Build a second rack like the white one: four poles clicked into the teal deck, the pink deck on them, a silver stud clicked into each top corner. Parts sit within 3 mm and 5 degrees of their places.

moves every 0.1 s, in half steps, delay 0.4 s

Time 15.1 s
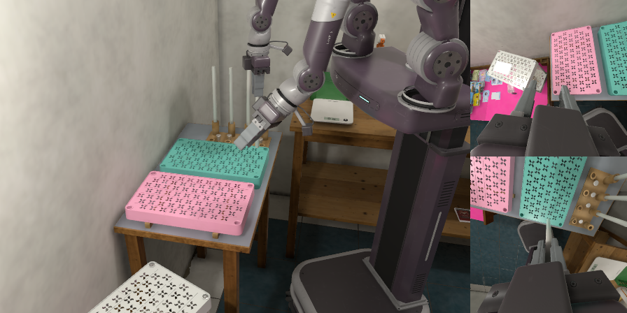C531 R517635565500600501475499597013e549516573 L503634486433574498538536585046e566524487

R496528472497490500500 L476528532496512519500
R502510491 L486518522498508513500
L496508512
L499502504
L500498500499500502500
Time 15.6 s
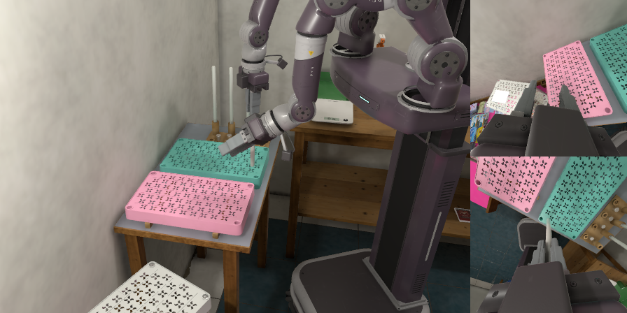C531 R513641544500600501452500588013e545522559 L492646497418557506541552575046e554544493

hold
hold
hold
hold
L504498501
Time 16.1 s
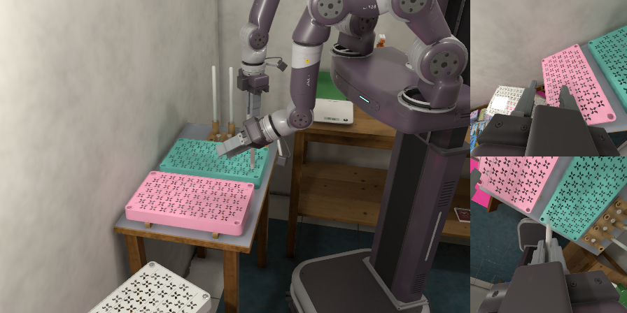C531 R514641544500600500452500587013e544523558 L491648500416553507541555573046e552549494

L504496501
hold
L503498500
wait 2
R510502483
R518508469
R517512470
R513514480
